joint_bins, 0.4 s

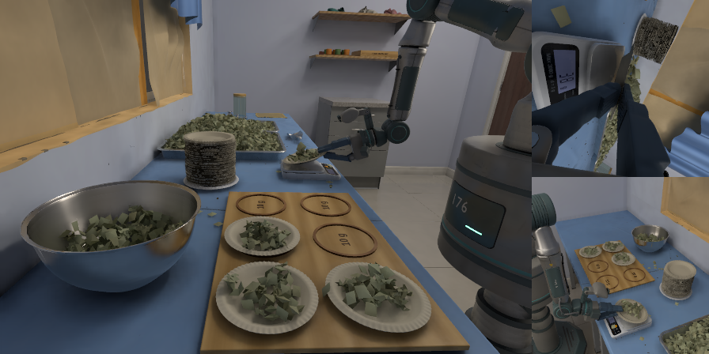R joints 76 61 115 -69 -69 93, 365 -460 88, 93 -13 -34, 34 -5 94, 2. Torso joints 221. Base. Camera 617 531 342, -6 -94 -33, -100 5 3

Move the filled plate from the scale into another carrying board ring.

131 134 126 127 107 124 1 128 128 128 128
